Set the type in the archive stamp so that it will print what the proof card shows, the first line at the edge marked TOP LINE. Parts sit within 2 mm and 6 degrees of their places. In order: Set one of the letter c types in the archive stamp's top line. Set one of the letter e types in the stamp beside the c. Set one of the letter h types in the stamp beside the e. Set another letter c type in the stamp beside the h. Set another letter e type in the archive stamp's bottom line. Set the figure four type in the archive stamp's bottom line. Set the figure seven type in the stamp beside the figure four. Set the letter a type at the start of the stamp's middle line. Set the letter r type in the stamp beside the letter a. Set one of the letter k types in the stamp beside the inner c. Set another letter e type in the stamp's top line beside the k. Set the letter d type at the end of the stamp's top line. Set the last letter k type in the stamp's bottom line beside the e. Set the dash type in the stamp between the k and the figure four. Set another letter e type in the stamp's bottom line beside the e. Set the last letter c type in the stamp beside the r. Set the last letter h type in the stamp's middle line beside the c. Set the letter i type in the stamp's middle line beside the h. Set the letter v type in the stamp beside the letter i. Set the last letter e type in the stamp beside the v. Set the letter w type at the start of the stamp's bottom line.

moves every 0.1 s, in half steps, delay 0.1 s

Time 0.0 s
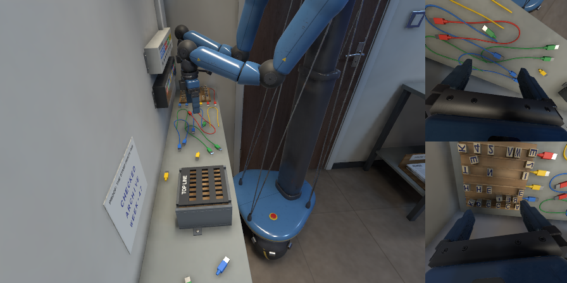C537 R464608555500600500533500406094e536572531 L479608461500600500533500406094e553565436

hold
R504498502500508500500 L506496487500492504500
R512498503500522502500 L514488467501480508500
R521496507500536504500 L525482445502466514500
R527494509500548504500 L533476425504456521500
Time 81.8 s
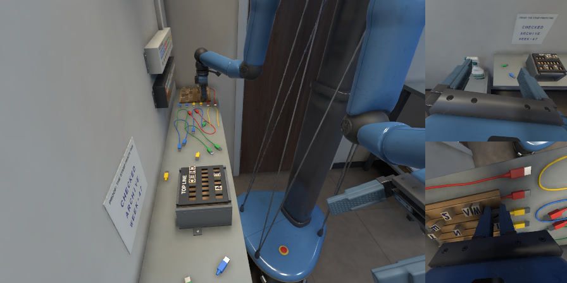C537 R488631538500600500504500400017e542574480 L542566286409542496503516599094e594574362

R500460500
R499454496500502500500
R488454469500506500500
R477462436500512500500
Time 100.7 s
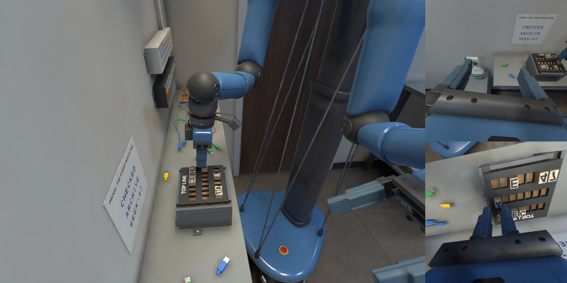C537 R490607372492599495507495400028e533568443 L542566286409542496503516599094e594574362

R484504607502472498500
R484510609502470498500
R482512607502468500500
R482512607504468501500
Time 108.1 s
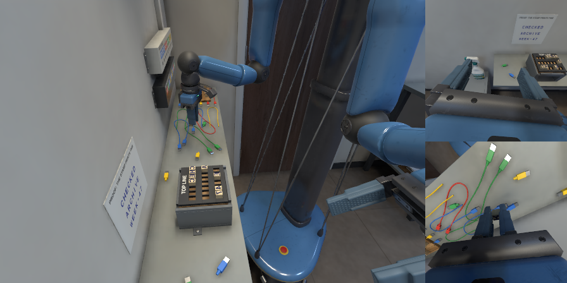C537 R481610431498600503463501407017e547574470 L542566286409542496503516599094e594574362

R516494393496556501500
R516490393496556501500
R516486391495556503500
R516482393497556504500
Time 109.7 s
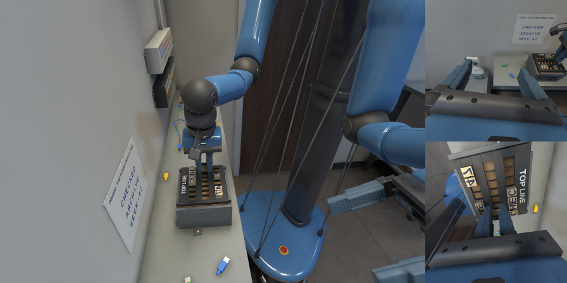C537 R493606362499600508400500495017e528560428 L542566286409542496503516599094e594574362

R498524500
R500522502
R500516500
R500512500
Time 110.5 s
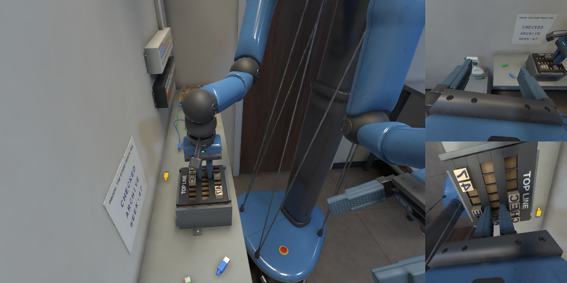C537 R493612362499600509400500495017e528560429 L542566286409542496503516599094e594574362

R500502500
R500506500500500500510
R500504502500500500508
hold
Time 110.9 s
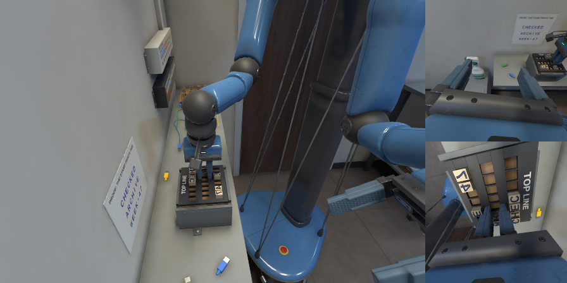C537 R493613362499600509400500495017e528560428 L542566286409542496503516599094e594574362

hold
R500502500
hold
R500494500
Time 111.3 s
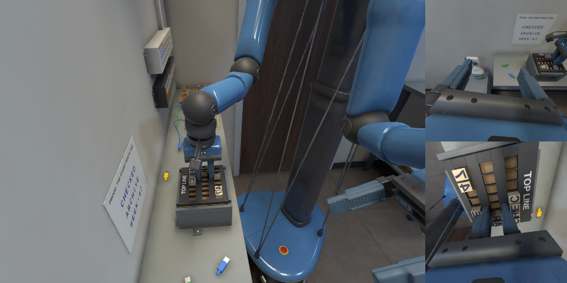C537 R493613362499600509400500495025e528560429 L542566286409542496503516599094e594574362

R502478502
R500462508500500500505
R498466538496494501500
R499482575493488503500
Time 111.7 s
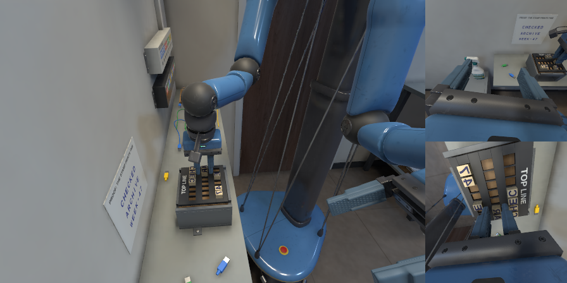C537 R493607364499600508400499494025e528561429 L542566286409542496503516599094e594574362

R500496600493482503500
R498502610495476503500
R497508612497472504500
R495514611500472502500
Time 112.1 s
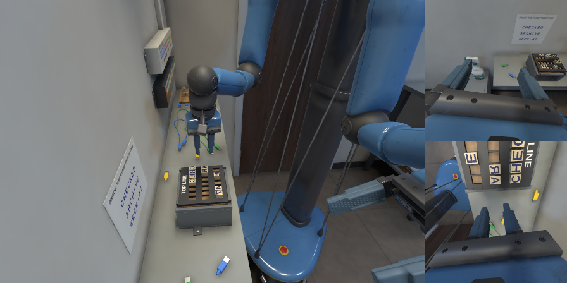C537 R492606386496600502402496479030e534569447 L542566286409542496503516599094e594574362

R490514608502474502500
R482512607504474501500
R472510606506472499500
R464508605506472499500
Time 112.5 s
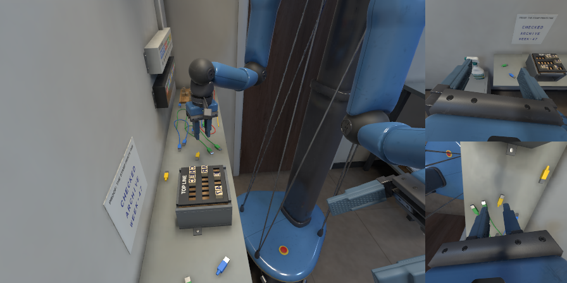C537 R489609410494600502409496459030e543574464 L542566286409542496503516599094e594574362

R462506604507474497500
R464504607507474497500
R470504606507474497500
R474506607505474497500
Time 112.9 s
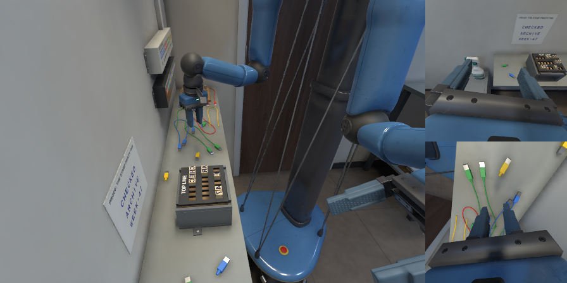C537 R481610433496600505419499441030e548574471 L542566286409542496503516599094e594574362

R481506610505472495500
R487506612505472495500
R491508611505474497500
R493510611503474496500
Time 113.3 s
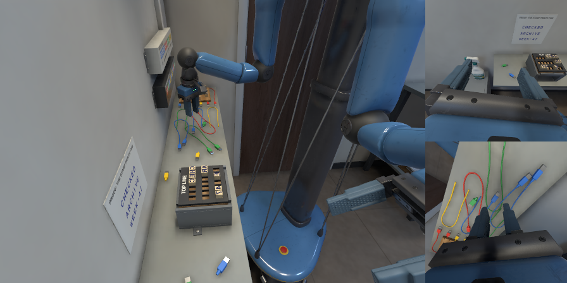C537 R478612457498600507433504426030e553574473 L542566286409542496503516599094e594574362

R493508611503472496500
R495508611503472495500
R495510611503474496500
R493510611500474498500
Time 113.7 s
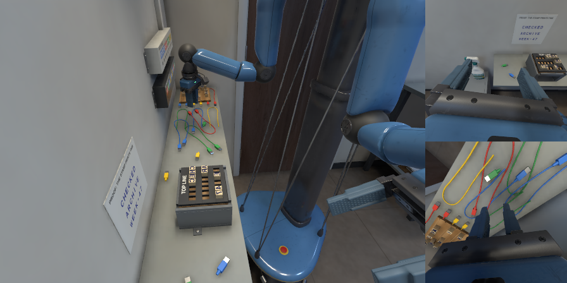C537 R477613482500600507450506413030e554574472 L542566286409542496503516599094e594574362

R499508612500474498500
R509508612502472498500
R520508608502472498500
R529508606502474498500
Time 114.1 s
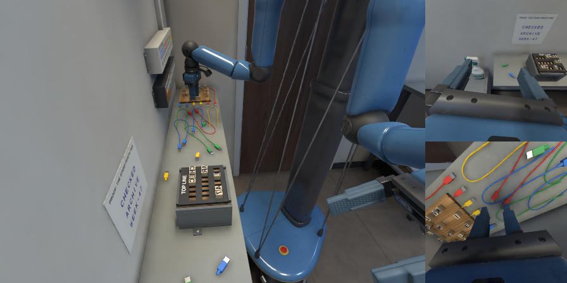C537 R478615506499600506470506405030e551574472 L542566286409542496503516599094e594574362

R535508605502474498500
R539508606501472496500
R537508606501472496500
R533508607502474498500
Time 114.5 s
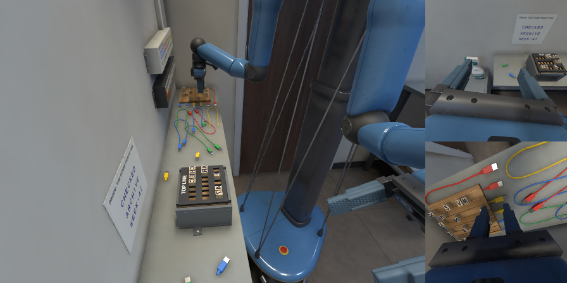C537 R486617529500600506490506401030e547574474 L542566286409542496503516599094e594574362

R522508609502476498500
R512508611500480498500
R503508613
R499508614
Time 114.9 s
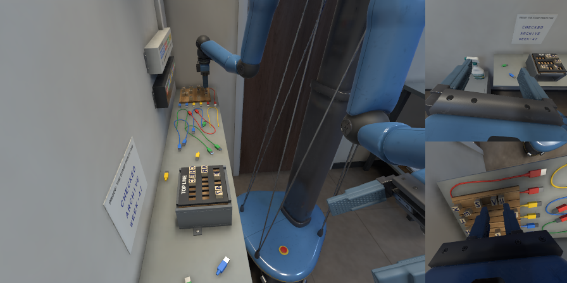C537 R491619552500600506506506400030e540573484 L542566286409542496503516599094e594574362

R496512607
R497516595502500500500
R498526567
R498532538
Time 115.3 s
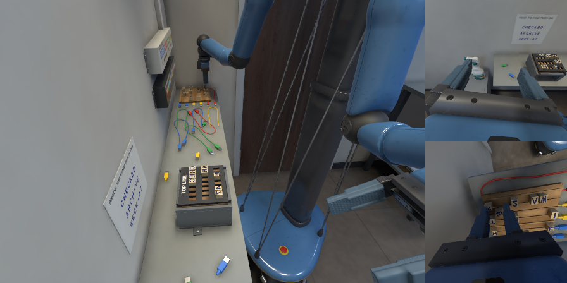C537 R490622574500600506507506400030e532568501 L542566286409542496503516599094e594574362

R496520518
hold
hold
R500500500
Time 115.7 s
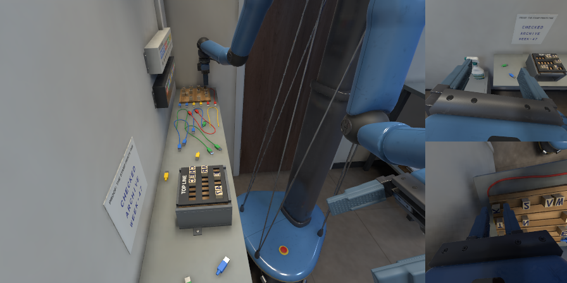C537 R490626578500600507507507400030e531566505 L542566286409542496503516599094e594574362

R500502500
R500512502
R500522502
R500522502
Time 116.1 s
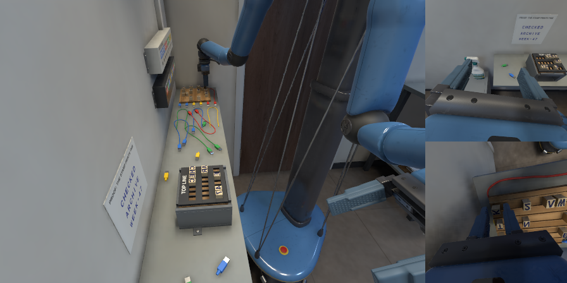C537 R490628578499600507507507400030e531566505 L542566286409542496503516599094e594574362

R500518502500500500483
R500510500
R500504500
R500502500
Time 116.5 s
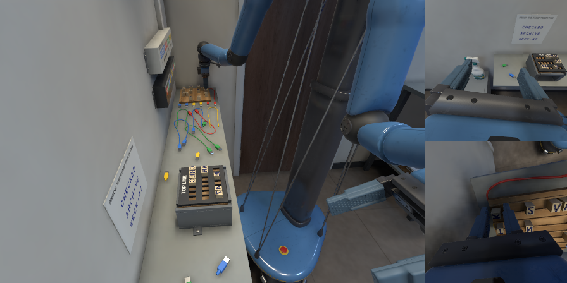C537 R490631578500600507507507400029e530566505 L542566286409542496503516599094e594574362

hold
hold
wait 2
R500476498
R502454492
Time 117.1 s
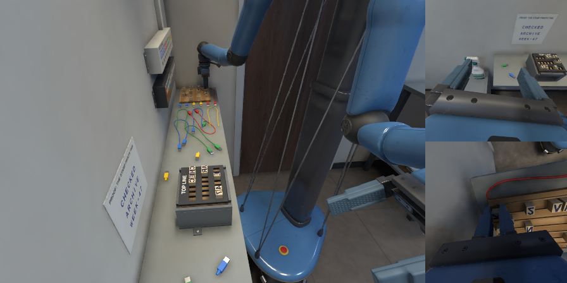C537 R490631578500600506507506400017e530566505 L542566286409542496503516599094e594574362

R500444469
R500446441
R497462414
R497482395500502500500
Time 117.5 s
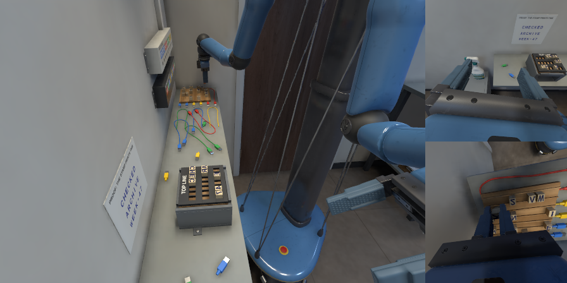C537 R490619569499600507506507400017e533568499 L542566286409542496503516599094e594574362

R496492389500506500500
R495494389498512500500
R490494390496520501500
R482492392498524502500
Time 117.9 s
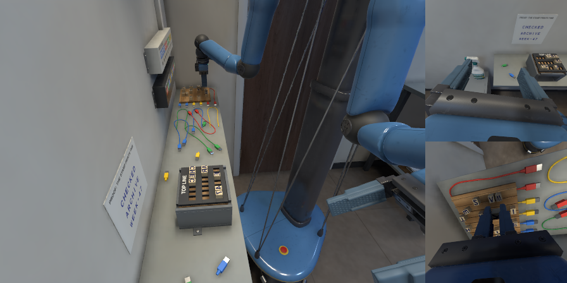C537 R489617545500600507499507400017e540573483 L542566286409542496503516599094e594574362

R473492392498526502500
R467494393498526502500
R463494394498526502500
R463494394496524501500
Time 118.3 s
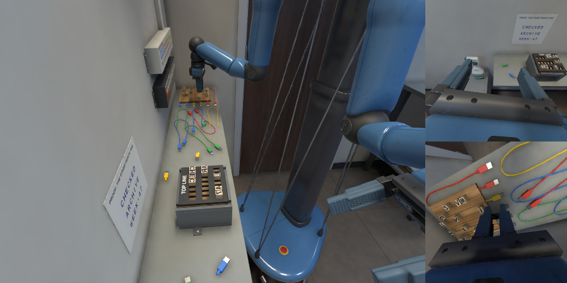C537 R483615521500600507480507402017e547574474 L542566286409542496503516599094e594574362

R469494393496524501500
R475492393498526502500
R486492391498526502500
R495492389498526502500
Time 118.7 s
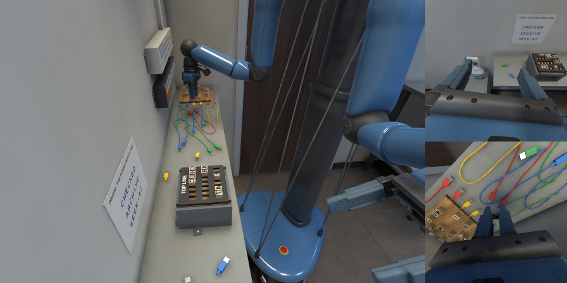C537 R476613498500600506462505408017e550574472 L542566286409542496503516599094e594574362

R501492388498526502500
R505494387497526504500
R505494387495526503500
R505494389495524503500
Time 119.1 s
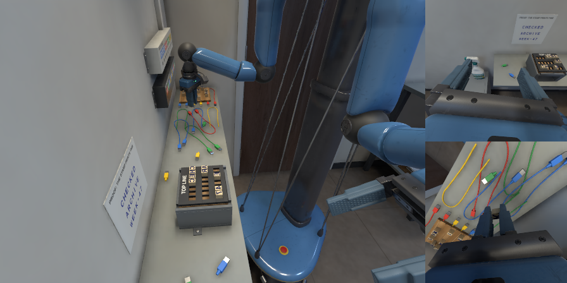C537 R477611473499600505444504417017e554574472 L542566286409542496503516599094e594574362

R505494389496524501500
R505496389496526501500
R509498387496526501500
R515500387496526501500
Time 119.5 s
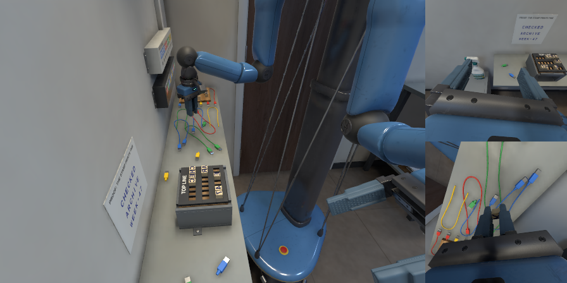C537 R478610449498600503429501429017e552574473 L542566286409542496503516599094e594574362

R521500388496526501500
R523498388496526501500
R521496390494526499500
R517494389494526499500
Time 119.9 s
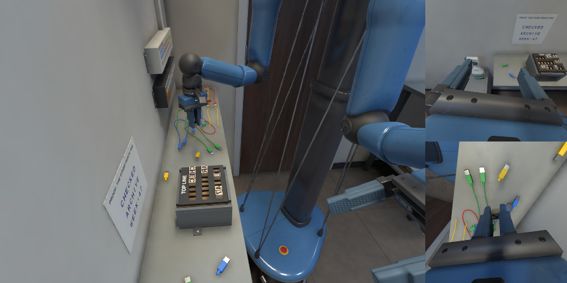C537 R483610425498600502417499444017e546574470 L542566286409542496503516599094e594574362

R513490388496526499500
R509488387498526498500
R503484388498524498500
R499482387498524498500
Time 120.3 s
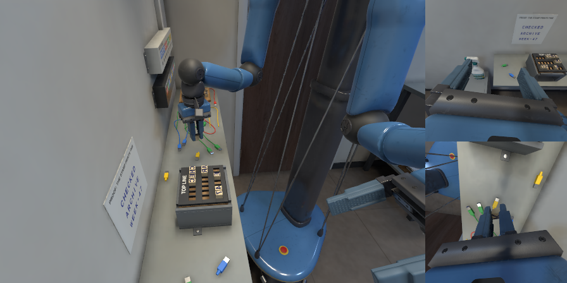C537 R485608400499600500408499462017e538573459 L542566286409542496503516599094e594574362

R499484387498526498500
R498488389498526500500
R498494389498526500500
R498498389498524500500
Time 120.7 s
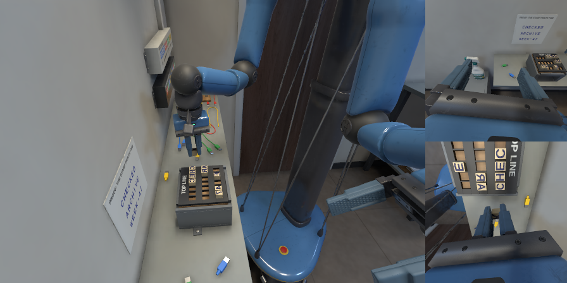C537 R485605376500600500402500480017e529567442 L542566286409542496503516599094e594574362

R497500397500520500500
R497502407500516500500
R499506428498510500500
R500508451
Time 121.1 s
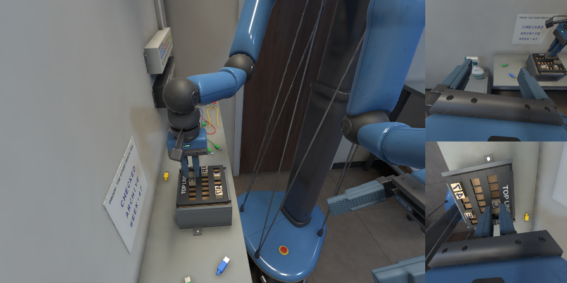C537 R484605354501600501400501494017e523556425 L542566286409542496503516599094e594574362

R499504475
hold
hold
hold
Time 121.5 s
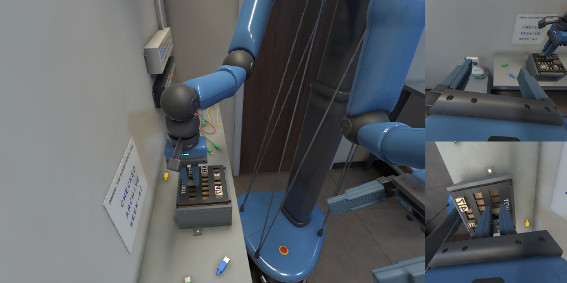C537 R484606349501600500400501495017e522552420 L542566286409542496503516599094e594574362

R500514500
R500524500
R500522500
R500516500
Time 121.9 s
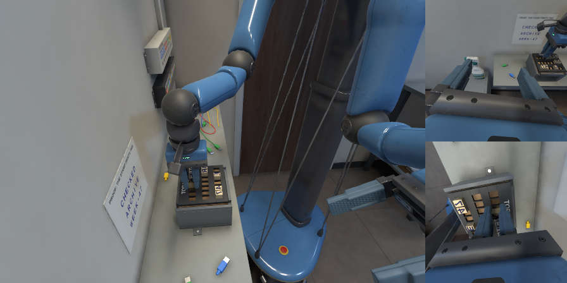C537 R484609349501600500400501495017e522553420 L542566286409542496503516599094e594574362

R500512500
R500510500
R500506502
hold
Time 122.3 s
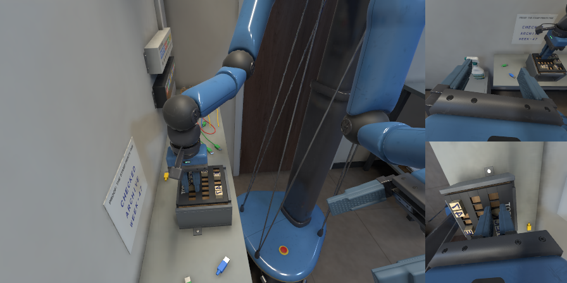C537 R484612350501600500400501495017e522553420 L542566286409542496503516599094e594574362

R500500500
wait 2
R500502500
R500506500500500500510
R500504500500500500508
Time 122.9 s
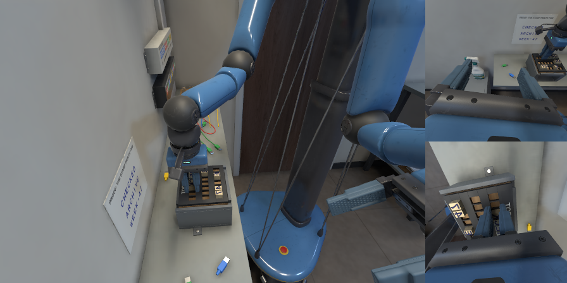C537 R484612350501600500400501495017e522553420 L542566286409542496503516599094e594574362

hold
hold
R500496500
R500478502
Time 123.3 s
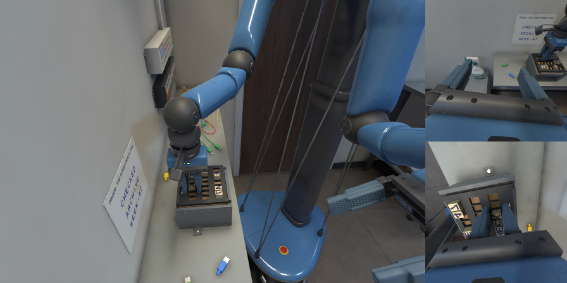C537 R484613349501600500400501495025e522553420 L542566286409542496503516599094e594574362

R500462508500500500505
R498466540
R495480574
R492492596
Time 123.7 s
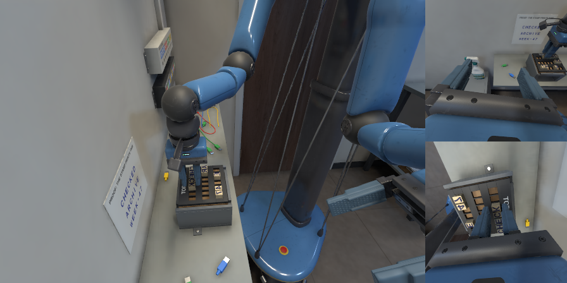C537 R484607353501600500400501495025e522555423 L542566286409542496503516599094e594574362

R490498606
R489502610
R492504609
R492508609
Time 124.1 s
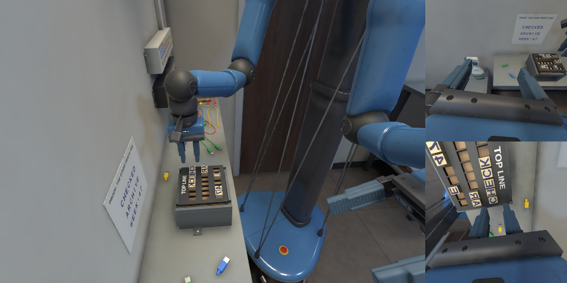C537 R482606375501600499400501495030e526565439 L542566286409542496503516599094e594574362

R492508609502498500500
R492510609
R494510607
R496510607
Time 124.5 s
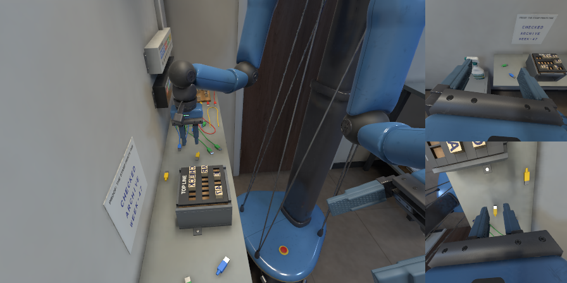C537 R480608399501600499400501494030e533571455 L542566286409542496503516599094e594574362

R496510607500500502500
R496512607
R497512605502500500500
R497510605
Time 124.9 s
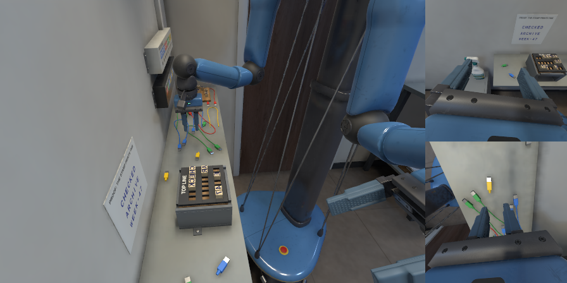C537 R479610423500600499400500494030e542574467 L542566286409542496503516599094e594574362

R494510607
R494510607
R494510607
R492510607
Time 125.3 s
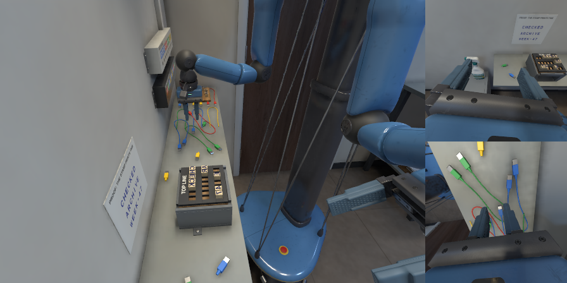C537 R478612447500600499400500494030e551574473 L542566286409542496503516599094e594574362

R492510607
R494510607
R494512609
R492512609
